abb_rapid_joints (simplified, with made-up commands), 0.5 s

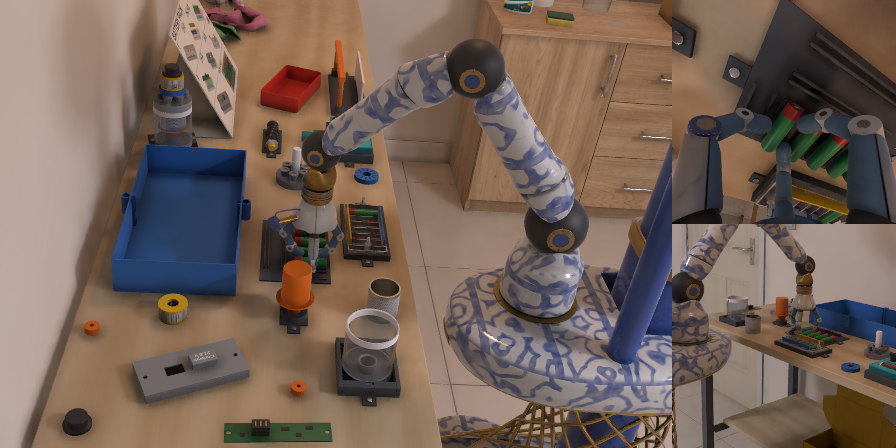R joints 6 30 -10 108 8 42 69, 490 -106 13, 1 0 -100, 1 -100 0, 31, tips 0 -24 133, 21 12 132, -21 11 133. Torso joints 445. Base. Camera 574 1213 994, -8 -83 -56, -100 3 9
MoveAbsJ [5.8,29.8,-10.2,108.5,8.0,42.0,68.9], v10, fine, tool0;
g_MoveTo 31.5;
Set_thumb [0.0,-23.6,132.5];
Set_index [20.7,12.1,132.3];
Set_middle [-20.7,11.5,132.6];
Set_torso [445.0];
Set_base [0.0,0.0,0.0];

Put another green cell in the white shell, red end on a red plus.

MoveAbsJ [5.8,30.2,-10.2,108.6,8.1,41.5,68.9], v10, fine, tool0;
g_MoveTo 25.8;
Set_thumb [0.0,-19.6,132.5];
Set_index [17.7,10.3,132.2];
Set_middle [-17.1,10.1,132.3];
Set_base [0.0,0.1,0.0];
